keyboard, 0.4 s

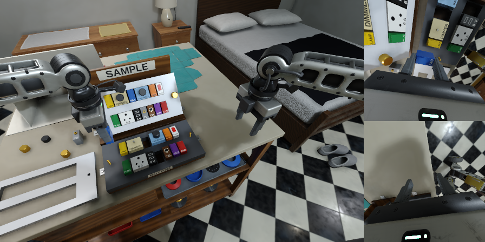R 205 389 334, 0 100 1, 40 0 -92, 62. L -233 393 304, 0 100 0, 39 0 -92, 43. Base. Head -8 48. Camera 506, 0 75 66, 100 0 0

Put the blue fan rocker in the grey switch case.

L> d87 f14 w13 k1 x10
